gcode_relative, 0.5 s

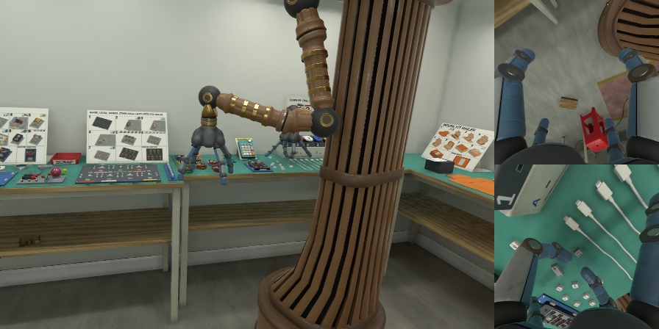R 574 -287 813, 1 1 -100, -92 40 -1, 30, tips 0 -25 163, 146 0 158, 0 25 163, -143 0 160. L 199 538 915, 0 0 -100, 0 -100 0, 195, tips 0 110 179, 110 0 179, 0 -110 179, -110 0 179. Base. Camera -855 1211 1276, 75 -62 -25, -62 -78 7

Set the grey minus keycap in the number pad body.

T1 G91 G1 X-1.0 Y-7.1 Z-8.7 A0.0 B0.0 C0.0 S30.0
